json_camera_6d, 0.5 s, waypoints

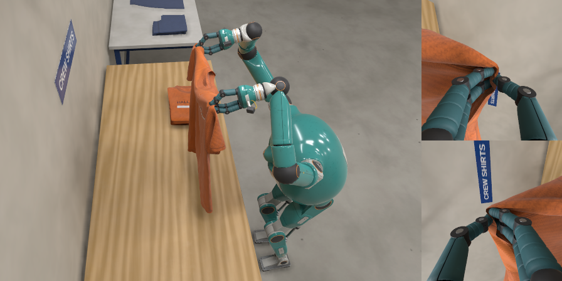R -47 -397 1569, -96 25 9, 24 65 72, 0, tips 0 -4 145, 12 3 147, -12 4 147. L 12 -126 1309, -96 26 6, -22 -65 -73, 0, tips 0 8 145, 12 -4 147, -12 -3 147. Base. Camera 2375, 3 -70 -72
{"right": {"position": [-0.047, -0.397, 1.569], "rotation": [-0.120, -0.716, 0.688, 0.237, 0.652, 0.720], "gripper": 0.000, "thumb": [0.000, -0.004, 0.145], "index": [0.012, 0.003, 0.147], "middle": [-0.012, 0.004, 0.147]}, "left": {"position": [0.012, -0.126, 1.309], "rotation": [0.146, 0.716, -0.682, -0.219, -0.649, -0.728], "gripper": 0.000, "thumb": [0.000, 0.008, 0.145], "index": [0.012, -0.004, 0.147], "middle": [-0.012, -0.003, 0.147]}, "base": [0.000, 0.000, 0.000]}

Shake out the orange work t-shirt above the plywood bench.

{"right": {"position": [-0.047, -0.397, 1.569], "rotation": [-0.121, -0.716, 0.687, 0.236, 0.652, 0.721], "gripper": 0.000, "thumb": [0.000, 0.025, 0.126], "index": [0.012, -0.020, 0.133], "middle": [-0.012, -0.020, 0.133]}, "left": {"position": [0.012, -0.126, 1.309], "rotation": [0.146, 0.716, -0.683, -0.220, -0.649, -0.728], "gripper": 0.000, "thumb": [0.000, -0.022, 0.127], "index": [0.012, 0.020, 0.133], "middle": [-0.012, 0.021, 0.133]}, "base": [0.000, 0.000, 0.000]}
